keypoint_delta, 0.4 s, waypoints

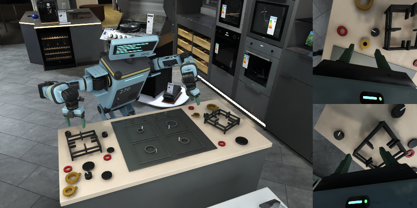R -479 815 1192, 0 100 1, 99 0 -14, 83. L 272 814 1485, 31 94 15, 46 -1 -89, 62. Base. Camera 1812, 0 49 87, 100 0 0

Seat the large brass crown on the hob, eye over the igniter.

R500500499 L500501498501500501501499501 B533448559
